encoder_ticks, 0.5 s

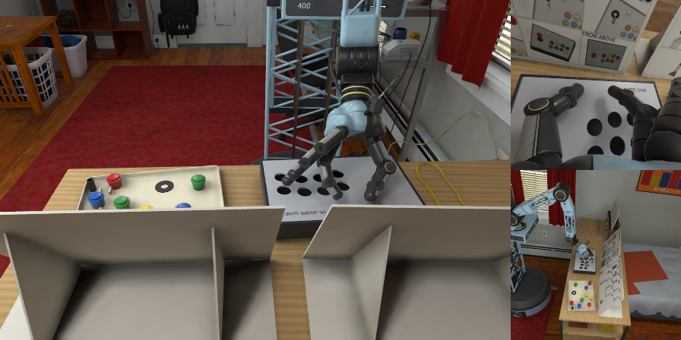R joints 1 50 5 126 10 -47 73, 757 15 84, 77 -6 -64, 5 -99 14, 42, tips 0 -33 175, 30 124 157, 0 32 178, -30 124 157. Torso joints 585. Camera 1319 -153 537, -81 -3 -59, -4 100 0
2062,2621,2109,3481,2166,1512,2879,42,0,-33,175,30,124,157,0,32,178,-30,124,157,585

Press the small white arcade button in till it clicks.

2060,2629,2106,3476,2170,1513,2875,44,0,-35,176,30,125,157,0,32,178,-30,125,157,584
